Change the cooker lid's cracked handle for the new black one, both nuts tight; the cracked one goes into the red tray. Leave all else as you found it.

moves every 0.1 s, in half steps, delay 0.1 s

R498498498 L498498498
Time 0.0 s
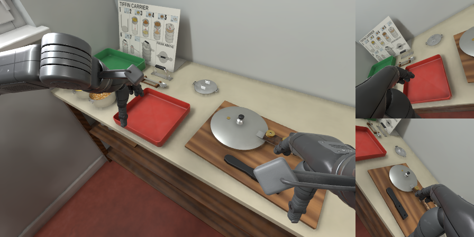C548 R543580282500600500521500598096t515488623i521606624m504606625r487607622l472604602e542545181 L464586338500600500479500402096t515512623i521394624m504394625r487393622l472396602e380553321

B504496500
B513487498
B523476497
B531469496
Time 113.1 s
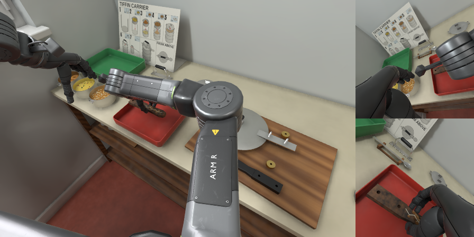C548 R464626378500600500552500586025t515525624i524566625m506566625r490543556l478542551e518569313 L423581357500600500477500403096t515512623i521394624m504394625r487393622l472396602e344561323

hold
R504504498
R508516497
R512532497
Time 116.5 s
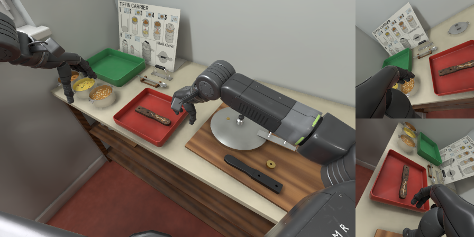C548 R501613350500600500433500575051t515514624i524580625m506580625r490540566l478539559e571573276 L423581357500600500477500403096t515512623i521394624m504394625r487393622l472396602e344562323

R570502441498422500500
R569502443498422500500e512516477
R571502443498422500500e508510483
R570502441498422500500e505506489
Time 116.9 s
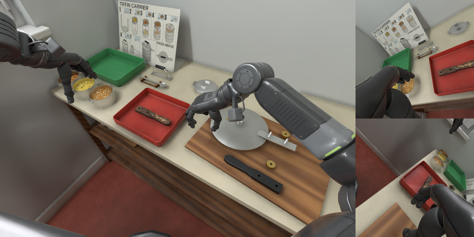C548 R516614339501600501405500530051t515514624i524580625m506580625r490540566l478539559e576578268 L423581357500600500477500403096t515512623i521394624m504394625r487393622l472396602e344562323

R570502441498422500500
R569500443498422498500
R571502443496422498500
R570506441496422498500
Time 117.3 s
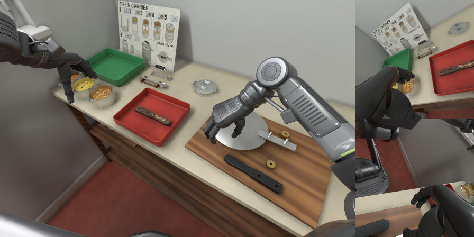C548 R530614328500600502403500476051t515514624i524580625m506580625r490540566l478539559e577579265 L423581357500600500477500403096t515512623i521394624m504394625r487393622l472396602e344562323

R569516443496424498500e502502496
R559542450498434498500e503506492
R546562461498448498500e503504492
R526562475498470496500e502506496
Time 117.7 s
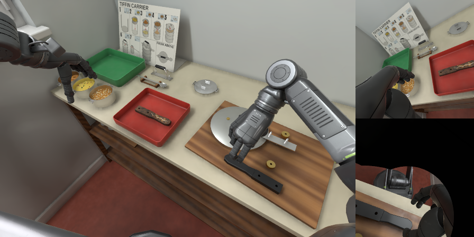C548 R543618317499600501427500432051t515514624i524580625m506580625r490540566l478539559e578580263 L423581357500600500477500403096t515512623i521394624m504394625r487393622l472396602e344562323

R511546489e500506500
R502524498
hold
R498498498500500500500
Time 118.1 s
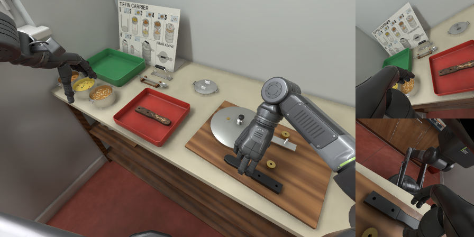C548 R547628314500600500437500423051t515514624i524580625m506580625r490540566l478539559e578581262 L423581357500600500477500403096t515512623i521394624m504394625r487393622l472396602e344561323

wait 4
R496498498
hold
hold
hold
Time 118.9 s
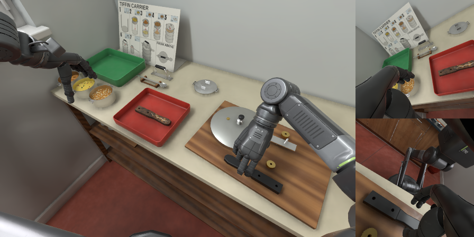C548 R547628314500600500437500423051t515514624i524580625m506580625r490540566l478539559e578581262 L423581357500600500477500403096t515512623i521394624m504394625r487393622l472396602e344561323

R498504500t500503500i500497500m500497500
R500510498500498500500t500505500i500495500m500495500
R500520498t500505500i500495500m500495500
R500526498t500504500i500495500m500495500
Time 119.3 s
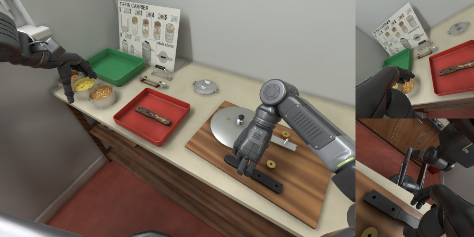C548 R547630314500600500437500422044t515517624i524576625m506576625r490540566l478539559e578582262 L423581357500600500477500403096t515512623i521394624m504394625r487393622l472396602e344561323

R500526498t500504500i500495500m500495500
R500522498t500504500i500495500m500495500
R500516498t500504500i500495500m500495500
R498512498t500504500i500495500m500495500
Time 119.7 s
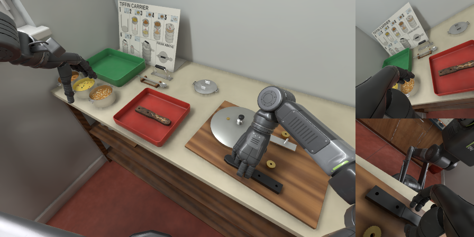C548 R547635314500600500437500422034t515521624i524570625m506570625r490540566l478539559e578584262 L423581357500600500477500403096t515512623i521394624m504394625r487393622l472396602e344561323

R498506498t500504500i500495500m500495500
Rt500504500i500495500m500495500
R500500500t500502500i500498500m500499500
Rt500509498i499496499m500497499r500500498l501501499
Rt501516496i499493498m500494497r500500497l501500497
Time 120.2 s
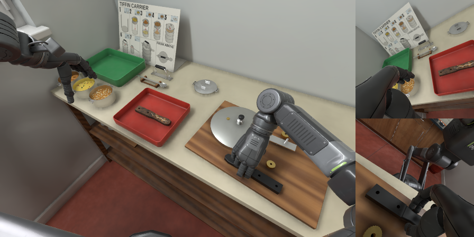C548 R547637314500600500437500422028t515523625i524566626m506566626r490540566l478539559e578585262 L423581357500600500477500403096t515512623i521394624m504394625r487393622l472396602e344561323

R500500498t501517495i499492497m500493496
Rt501518495i499490497m500491497r500500497l501500497
Rl501499498
Rl501499498
hold
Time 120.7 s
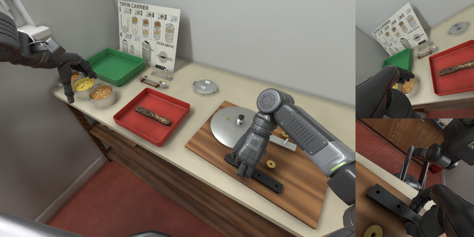C548 R547637314500600500437500422025t515525624i524566625m507566625r490540562l479539555e578585262 L423581357500600500477500403096t515512623i521394624m504394625r487393622l472396602e344561323

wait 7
R500488498
R500472498
R498448500
R498430500500502500500
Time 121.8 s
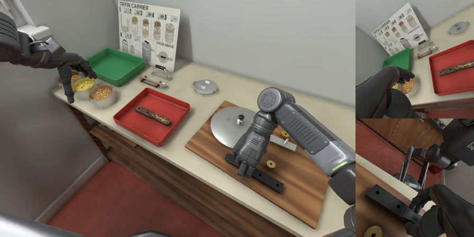C548 R547635314500600500437500422025t515525624i524565625m507566625r490540562l479538555e578584262 L423581357500600500477500403096t515512623i521394624m504394625r487393622l472396602e344561323

R506420501500518500500e503470494
R517424504500534500500
R523442506500548500500
R525462508500552500500
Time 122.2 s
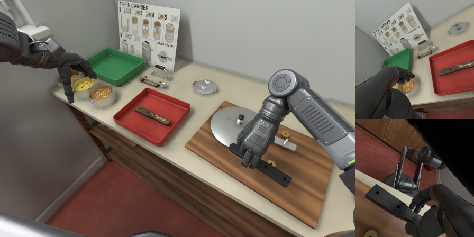C548 R549620314500600500429500430025t515525624i524565625m507566625r490540562l479538555e578579261 L423581357500600500477500403096t515512623i521394624m504394625r487393622l472396602e344562323

R525480508500552500500
R525486508500550500500
R523490508500548500500
R521492506500546500500
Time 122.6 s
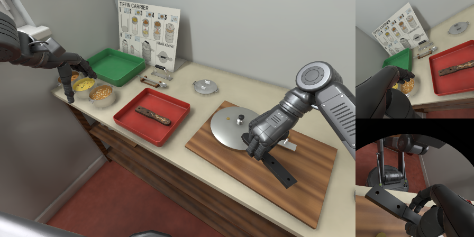C548 R554615316500600500409500459025t515525624i524565625m507566625r490540562l479538555e580578255 L423581357500600500477500403096t515512623i521394624m504394625r487393622l472396602e344562323

R521494506500544500500
R519496506500542500500e505494471
R519498506502542498500
R519498504502542498500
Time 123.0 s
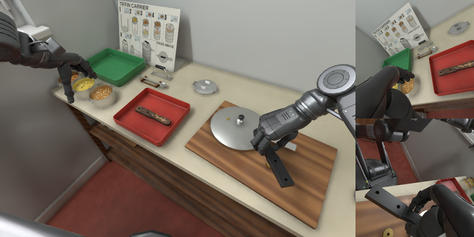C548 R558615318500600499401500490025t515525624i524565625m507566625r490540562l479538555e582578249 L424581357500600500477500403096t515512623i521394624m504394625r487393622l472396602e344561323

R519498504500540500500
R519496506500540500500
R519498506500542500500
R519498506502542500500
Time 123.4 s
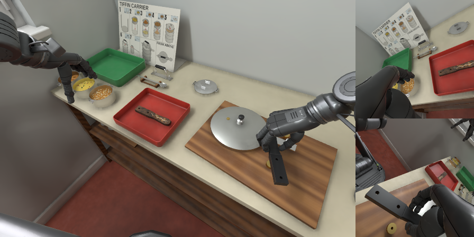C548 R563615319500600499402500519025t515525624i524565625m507566625r490540562l479538555e582578243 L424581357500600500477500403096t515512623i521394624m504394625r487393622l472396602e344561323

R519496506502542500500
R519496504502542500500
R519496504500542500500
R519496506500540500500
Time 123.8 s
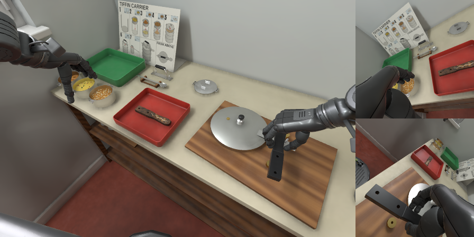C548 R567615321500600500412500547025t515525624i524565625m507566625r490540562l479538555e583578237 L424581357500600500477500403096t515512623i521394624m504394625r487393622l472396602e344561323

R517496506500540500500
R517498506502542500500
R519498506502542498500
R519496506500542498500
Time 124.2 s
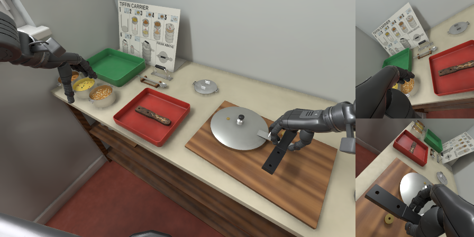C548 R571615322500600500429500570025t515525624i524565625m507566625r490540562l479538555e583578232 L424581357500600500477500403096t515512623i521394624m504394625r487393622l472396602e344561323

R519496506500540500500
R519498506500542500500
R519498504500542500500
R519496504500542500500
